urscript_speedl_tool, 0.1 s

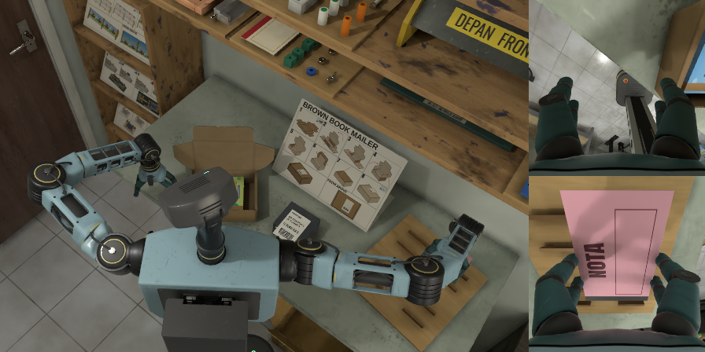R 618 1442 699, 1 100 0, 68 -1 -74, 99, tips 19 -57 132, 19 58 132, -19 57 132, -19 -58 132. L -303 1421 943, 0 100 0, 100 0 1, 112, tips 19 66 131, 19 -67 132, -19 -66 131, -19 66 131. Base. Camera 1541, 3 82 58, 100 -4 0

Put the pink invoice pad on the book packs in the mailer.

speedl(in_tool([-0.117, -0.218, -0.018, 0.00, 0.05, -0.05]), a=5) # right
rq_move(64) # right
set_thumb([0.000, 0.000, 0.000]) # right
set_index([0.000, 0.000, 0.000]) # right
set_middle([0.000, 0.000, 0.000]) # right
set_ring([0.000, 0.000, 0.000]) # right
speedl(in_tool([0.000, 0.000, 0.000, 0.00, 0.00, 0.00]), a=5) # left
rq_move(0) # left
set_thumb([0.000, 0.000, 0.000]) # left
set_index([0.000, 0.000, 0.000]) # left
set_middle([0.000, 0.000, 0.000]) # left
set_ring([0.000, 0.000, 0.000]) # left
set_base([0.000, 0.000, 0.00])
